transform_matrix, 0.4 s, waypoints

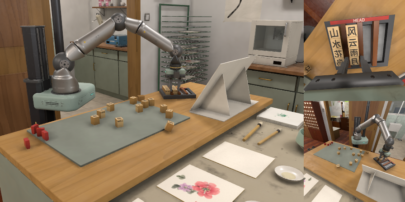R 633 202 49, 1 0 -100, 94 35 0, 35. Base. Camera 835 -1341 468, -21 93 -30, 98 22 1
matrix: -0.353 0.936 0.005 0.633 0.936 0.353 -0.001 0.202 -0.002 0.004 -1.000 0.049; gripper: 0.035
base: 0.000 0.000 0.000

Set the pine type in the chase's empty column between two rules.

matrix: -0.369 0.929 0.002 0.626 0.929 0.369 -0.001 0.191 -0.002 0.001 -1.000 0.079
